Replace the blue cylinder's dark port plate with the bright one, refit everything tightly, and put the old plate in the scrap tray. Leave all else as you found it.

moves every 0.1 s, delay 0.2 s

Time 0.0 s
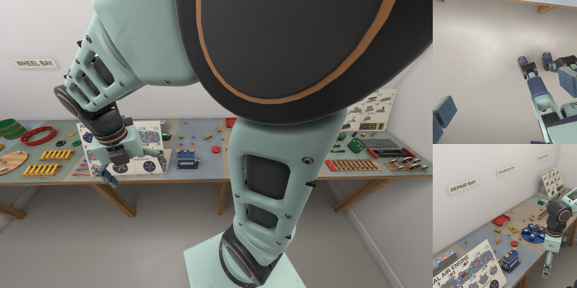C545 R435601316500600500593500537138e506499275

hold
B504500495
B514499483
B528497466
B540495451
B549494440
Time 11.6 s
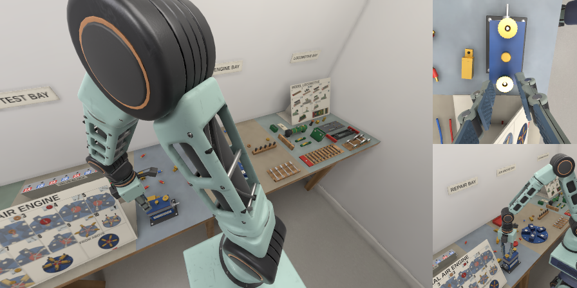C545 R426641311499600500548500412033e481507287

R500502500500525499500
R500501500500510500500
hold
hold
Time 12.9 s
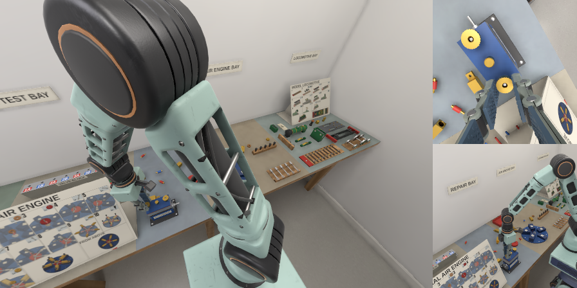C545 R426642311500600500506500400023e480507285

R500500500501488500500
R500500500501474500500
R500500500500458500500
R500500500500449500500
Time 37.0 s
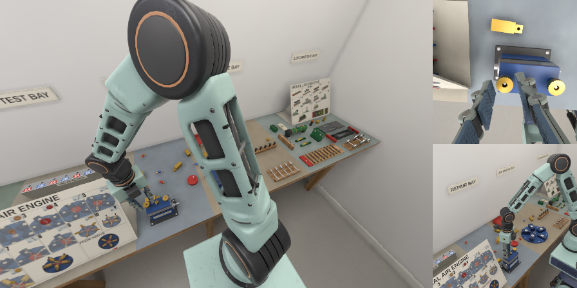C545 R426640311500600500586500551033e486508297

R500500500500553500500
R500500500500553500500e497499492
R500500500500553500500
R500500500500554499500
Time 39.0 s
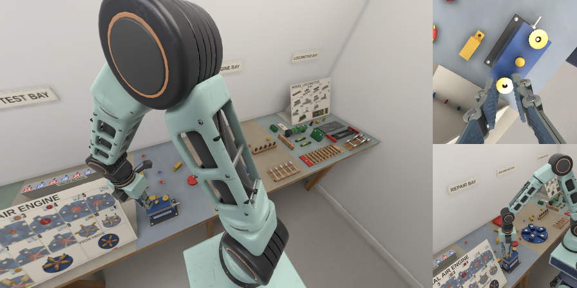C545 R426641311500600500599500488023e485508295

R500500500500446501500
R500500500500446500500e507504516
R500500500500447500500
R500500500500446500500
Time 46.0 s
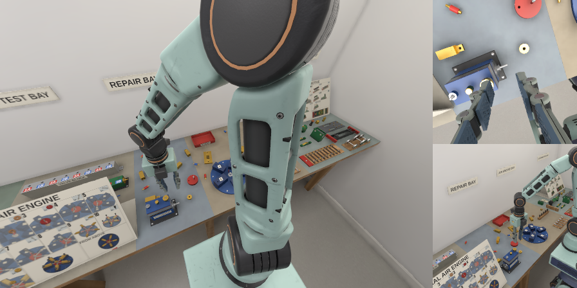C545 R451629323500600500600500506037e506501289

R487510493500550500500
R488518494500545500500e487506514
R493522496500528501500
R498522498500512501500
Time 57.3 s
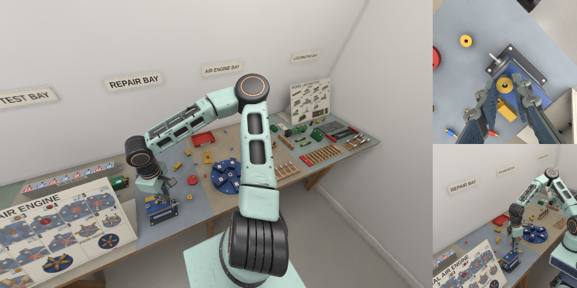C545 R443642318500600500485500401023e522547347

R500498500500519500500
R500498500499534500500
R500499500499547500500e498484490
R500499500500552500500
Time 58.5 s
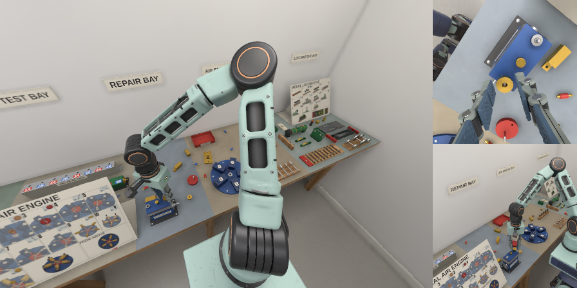C545 R443641318500600500411500545033e516524331

R500499500500553500500
R500500500500553500500e490483478
R500500500500553500500
R500500500500553500500
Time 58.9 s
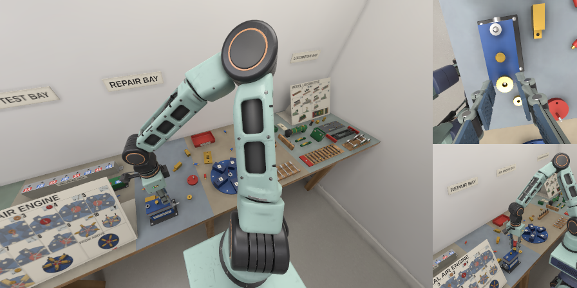C545 R443641318500600500471500596033e512516321

R500500499500552500500e489488480
R500500500500553500500
R500500500500553500500
R500500500500553500500
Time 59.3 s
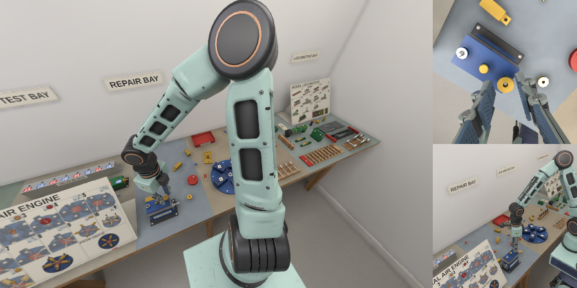C545 R443641318500600500550500587033e507510311

R500500500500553500500e492494485
R500500500500553500500
R500500500499552500500
R500500500500553500500
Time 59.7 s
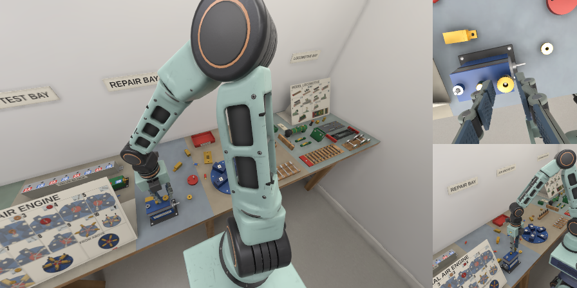C545 R443641318500600500597500524033e502507304

R500500500500554500500
R500501499500552500500
R500501500500550500500
R500501500500534500500e497500497
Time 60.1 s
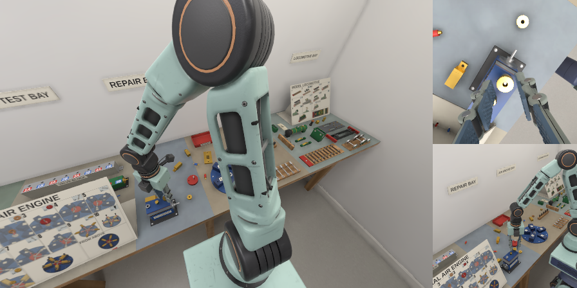C545 R443641318500600500585500447033e498505298

R501501500500516500484
R501501501500498500500
R500501500500483500500
R500500500500466500500
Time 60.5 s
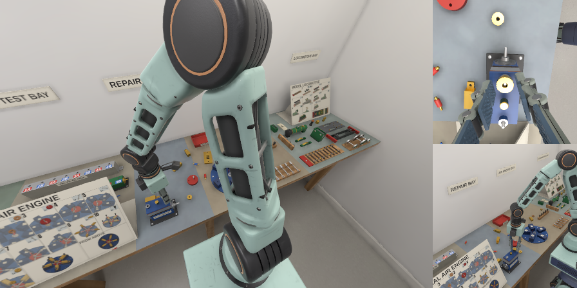C545 R444641318500600500564500423030e498505297

R500500500500452500500
R500500500500447500500
R500500500500446500492e508505515
R500500500500447500500
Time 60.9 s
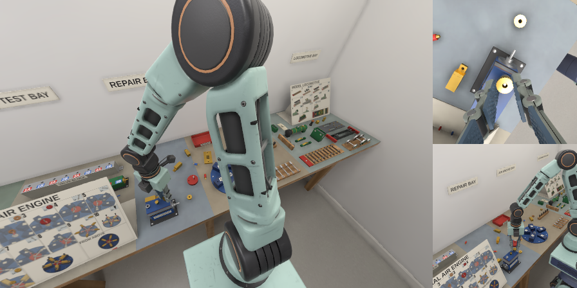C545 R444641318500600500598500480023e500506301

R500500500500447500500
R500500500500446500500e510507518
R500500500500447500500
R500500500500446500500
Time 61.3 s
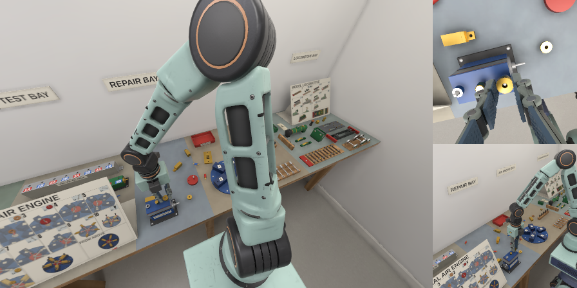C545 R444641318500600500588500548023e503507305

R500500500500446500500
R500500500500447500500e512513524
R500500500500446500500
R500500500499447500500
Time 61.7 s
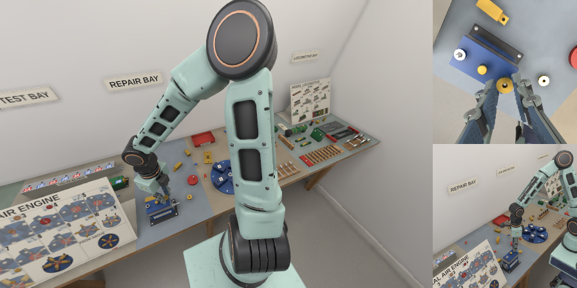C545 R444641318500600500514500599023e509513316

R500500500499447500500
R500500500500446500500e512520525
R500500500500446500500
R500500500499446500500
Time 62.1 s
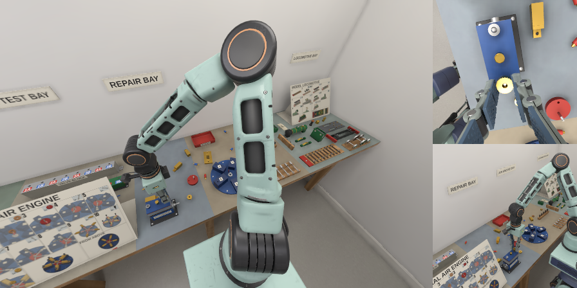C545 R444641318500600501438500578023e514520326

R500500500499446500500
R500500500500446500500e509523521
R500500500500447500500
R500500500500446500500
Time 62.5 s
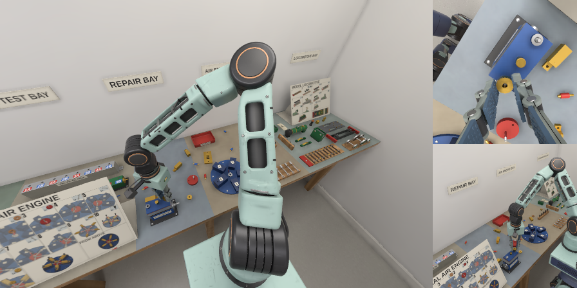C545 R443641318500600500400500509023e518529336

R500500500499447500500
R500500500499446500500e506525517
R500500500500446500500
R500500500500446501500
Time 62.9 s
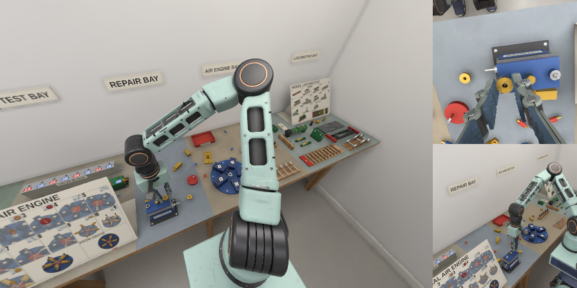C545 R443641318500600500419500442023e520536341

R500500500500449501500e504521511
R500500500500468500500
hold
hold
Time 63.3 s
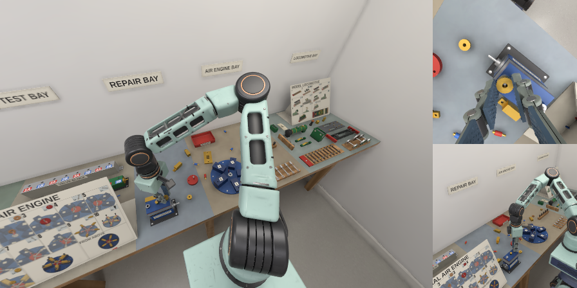C545 R443641318500600501483501401023e522547347

hold
R500499500500508500510
R500498500500519500500
R500497500500534500500e500488494
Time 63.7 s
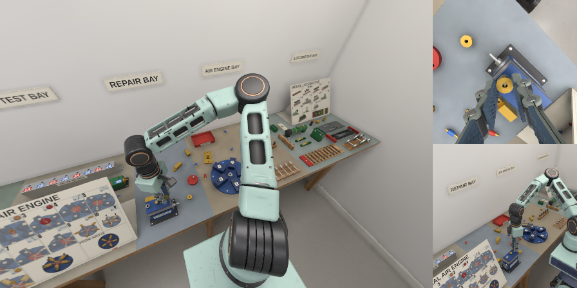C545 R443641318500600500483500401023e522547347

R500498500499547500500
R500500500500552500500
R500500500500553500500
R500500499500553500500e496479485
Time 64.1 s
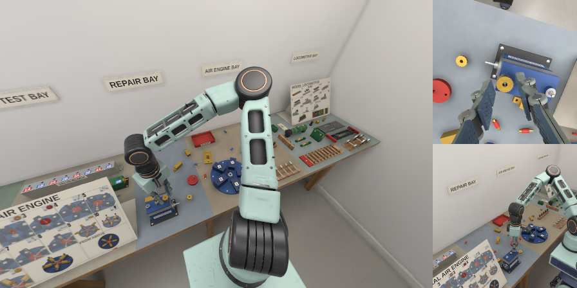C545 R443641318500600500426500433033e521539343

R500500500500553500500
R500500500500553500500
R499499500500554500500e493479482
R500499500500554500500
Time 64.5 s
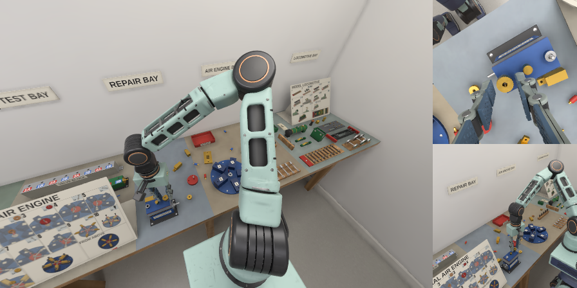C545 R443640318500600500400500507033e518529335

R500500500500553500500
R500500499500553500500
R500500500500552500500e491483480
R501500501500553500500
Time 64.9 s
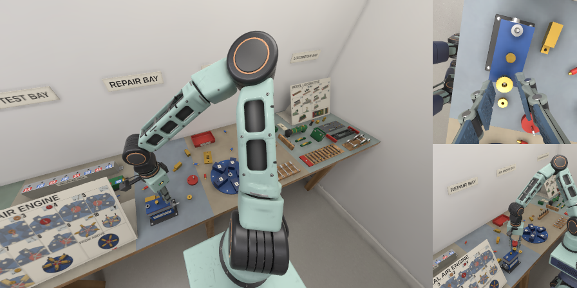C545 R443640318500600500436500577033e514519326

R500500500499553500500
R500500499500553500500
R500500500500553500500e489488479
R500500500500553500500
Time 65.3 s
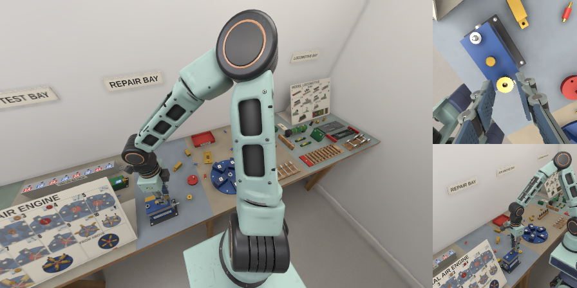C545 R443640318500600500502500600033e511514319

R500500501500553500500
R500500500500552500500
R500500500500553500500e492494485
R500500500500553500500
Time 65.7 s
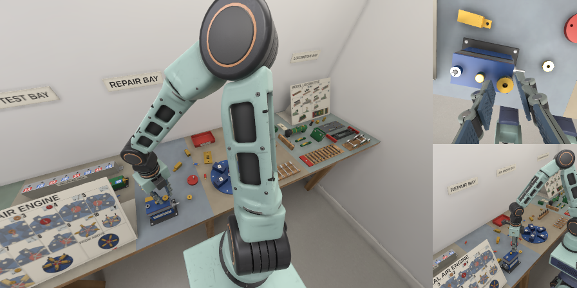C545 R443640318500600500580500561033e504508307

R500500500500553500500
R500500499500553500500
R500500500500552500500
R501500500499552500500
